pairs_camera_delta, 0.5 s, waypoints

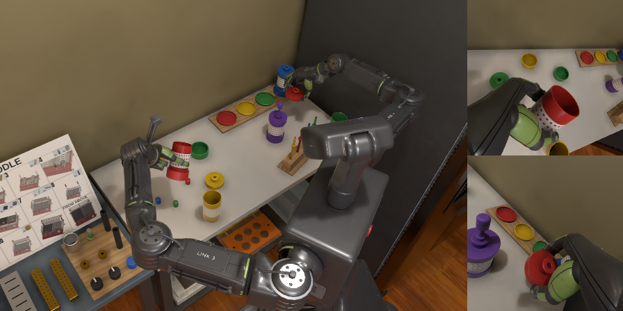R 240 -237 1776, -18 67 72, -81 -51 27, 62, tips 16 13 124, 23 91 128, 6 90 125, -10 42 56, -22 41 51. L -166 14 1438, 75 32 58, 53 24 -81, 51, tips 13 -12 124, 23 -77 125, 6 -78 125, -10 -43 56, -22 -42 51. Base. Camera 2148, 5 -66 -75

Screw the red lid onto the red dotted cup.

R: position x=-74 y=-7 z=-115 rotation rx=+0.8 ry=-22.1 rz=-12.3 grip=-15 thumb thumb_x=+0 thumb_y=+25 thumb_z=-5 index index_x=-1 index_y=-5 index_z=+0 middle middle_x=+0 middle_y=-22 middle_z=-4 ring ring_x=+0 ring_y=+0 ring_z=+0 little little_x=+0 little_y=+0 little_z=+0 | L: position x=+0 y=+0 z=+0 rotation rx=-0.1 ry=-0.6 rz=-0.1 grip=-15 thumb thumb_x=+9 thumb_y=-61 thumb_z=-28 index index_x=-3 index_y=+32 index_z=-11 middle middle_x=-1 middle_y=+32 middle_z=-13 ring ring_x=+0 ring_y=+0 ring_z=+0 little little_x=+1 little_y=+0 little_z=+1 | base forward=+0 left=+0 turn_left=+0.0
